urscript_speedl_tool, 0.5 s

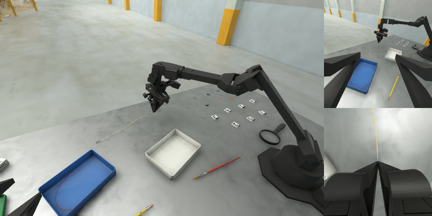R -10 452 582, -4 100 -6, -50 3 86, 0. L -218 279 122, 37 20 91, 93 -8 -36, 66. Camera 511, 3 60 80, 100 -5 0

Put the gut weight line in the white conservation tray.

speedl(in_tool([-0.022, -0.038, -0.198, 0.03, 0.39, -0.17]), a=5) # right
rq_move(255) # right
speedl(in_tool([0.000, 0.000, 0.000, 0.00, 0.00, 0.00]), a=5) # left
rq_move(0) # left
